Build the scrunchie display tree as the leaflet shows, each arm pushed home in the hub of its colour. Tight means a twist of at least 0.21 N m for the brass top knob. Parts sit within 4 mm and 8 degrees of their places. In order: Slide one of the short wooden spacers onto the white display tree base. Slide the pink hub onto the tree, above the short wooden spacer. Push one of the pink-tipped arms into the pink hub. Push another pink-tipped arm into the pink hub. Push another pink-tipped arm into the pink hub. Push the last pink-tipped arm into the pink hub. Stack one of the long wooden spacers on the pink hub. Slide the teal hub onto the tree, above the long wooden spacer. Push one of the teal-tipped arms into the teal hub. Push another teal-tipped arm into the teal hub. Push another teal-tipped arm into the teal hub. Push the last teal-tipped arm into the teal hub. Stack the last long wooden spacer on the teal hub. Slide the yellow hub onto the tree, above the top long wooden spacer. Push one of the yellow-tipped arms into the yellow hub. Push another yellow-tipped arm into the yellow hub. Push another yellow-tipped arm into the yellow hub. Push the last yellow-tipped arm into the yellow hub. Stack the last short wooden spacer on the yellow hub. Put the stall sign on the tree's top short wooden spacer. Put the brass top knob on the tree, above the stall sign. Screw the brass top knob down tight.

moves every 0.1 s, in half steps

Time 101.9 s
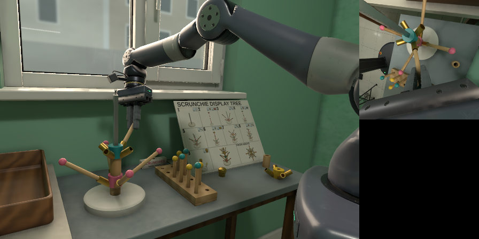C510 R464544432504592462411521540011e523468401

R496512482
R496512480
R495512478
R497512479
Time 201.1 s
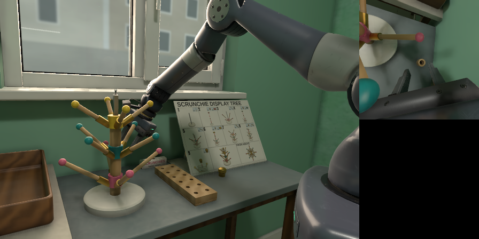C510 R452566450448586497429459557047e529462404

R476532504465560520500
R475530507465560520500
R473530508465562520500
R477530508464562518500
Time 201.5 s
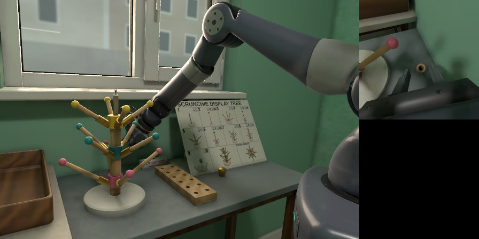C510 R446573451436577502469472591047e527469406

R482528508464558518500
R487528510465554515500
R491526510470548511500
R494518507478534510500
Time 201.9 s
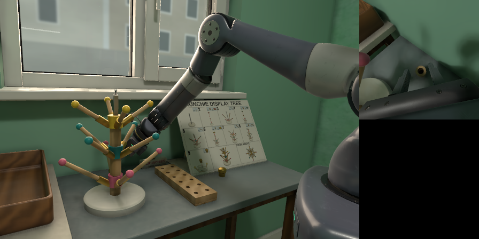C510 R443579453431572508505493600047e525475407

R499512503485522506500
hold
hold
R502498499500500500500
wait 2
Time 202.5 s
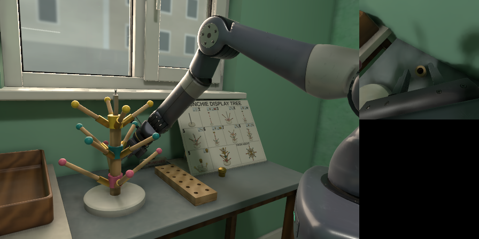C510 R443580454430571511515500599047e524476408

R496514500
R491530500
R491536500
R492526501
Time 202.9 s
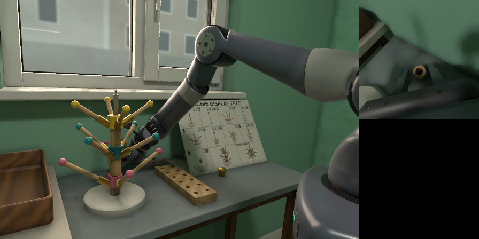C510 R441587454430571510515500599047e523481408

R496514500
R500504500
hold
hold
R502498499500500500460
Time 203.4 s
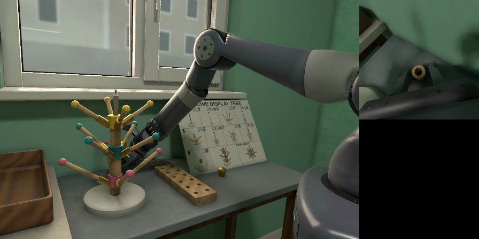C510 R441588454430571510515500599047e522484408

R502498499500500500460
R502498499501500502460
R502498499501500502462
hold
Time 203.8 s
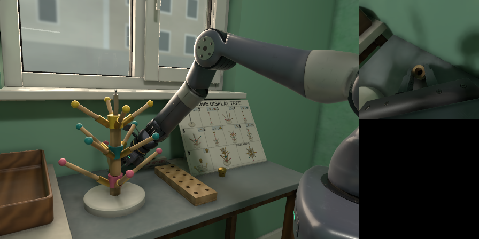C510 R441588454429570511515500599027e523484408

hold
R500496500
R502484499
R505470498501496497500
R521454493501488497500
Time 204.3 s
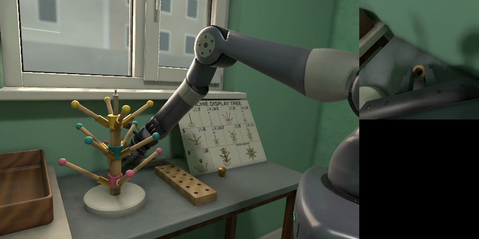C510 R441586454430570511515500599027e523481408

R539440489500478496500
R561428489499470494500
R571418493498468495500
R566404497499472498500
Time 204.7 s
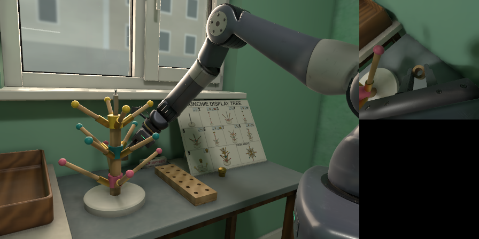C510 R452570452432573497495499600027e531467409

R549394498500476500500
R535386489501478502500
R526386480500478504500
R520386467502476504500
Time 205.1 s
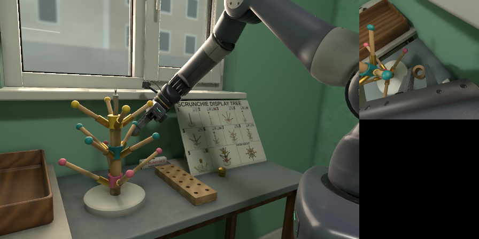C510 R461547450432572486478498598027e540452406

R517392453502474504500
R506402434501472502500
R499410419498470501500
R500414410497468499500
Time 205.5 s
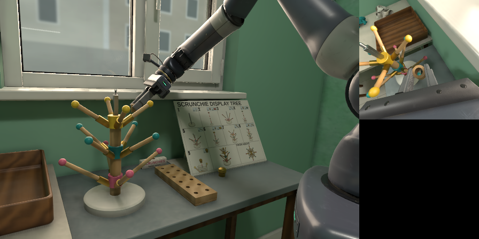C510 R462527440434571475461497592027e545439397

R503420409497468499500
R508430415496472502500
R509438426496476502500
R509456450497482499500
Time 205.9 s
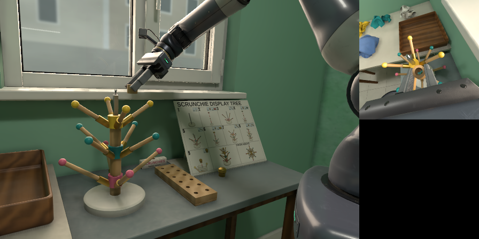C510 R464510419442571459441499581027e548431387

R508472468499488498500
R506488484
hold
R500498500498500501500
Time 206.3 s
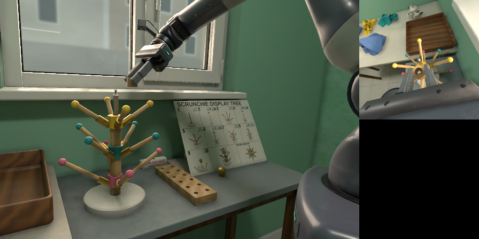C510 R465506415445571456437499577027e549429385

R500498500
R498500496
R485500485
R471498474
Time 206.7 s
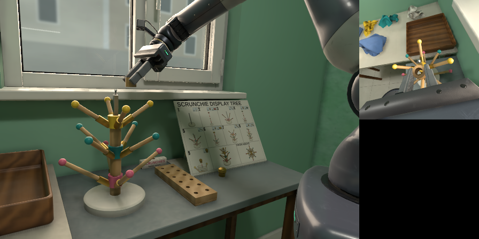C510 R463506414445570455437500577027e548430385

R464500468
R465502470501500502500
R476506480
R489512490
